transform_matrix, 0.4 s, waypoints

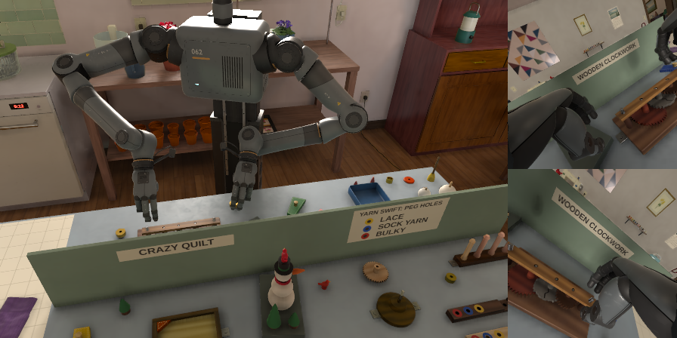R 476 -131 111, 11 3 -99, 94 33 12, 35, tips 17 21 123, 26 73 125, 6 73 125, -13 40 67. L 371 110 103, 34 -11 -93, -92 -23 -31, 36, tips 17 -20 123, 26 -73 124, 6 -73 124, -13 -41 66. Base. Camera 1245 339 913, -79 -15 -60, -20 98 1
right matrix: -0.333 0.936 0.114 0.476 0.943 0.332 0.029 -0.131 -0.011 0.118 -0.993 0.111; gripper: 0.035; thumb: 0.017 0.021 0.123; index: 0.026 0.073 0.125; middle: 0.006 0.073 0.125; ring: -0.013 0.040 0.067
left matrix: 0.180 -0.921 0.345 0.371 -0.967 -0.231 -0.112 0.110 0.182 -0.313 -0.932 0.103; gripper: 0.036; thumb: 0.017 -0.020 0.123; index: 0.026 -0.073 0.124; middle: 0.006 -0.073 0.124; ring: -0.013 -0.041 0.066
base: 0.000 0.000 0.000

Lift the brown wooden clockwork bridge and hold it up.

right matrix: -0.396 0.918 0.016 0.467 0.918 0.395 0.009 -0.055 0.002 0.018 -1.000 0.085; thumb: 0.016 0.021 0.123; index: 0.025 0.072 0.124; ring: -0.013 0.041 0.066
left matrix: 0.153 -0.888 0.433 0.397 -0.962 -0.234 -0.141 0.119 0.227 -0.395 -0.890 0.113; gripper: 0.034; thumb: 0.018 -0.020 0.123; ring: -0.013 -0.041 0.067
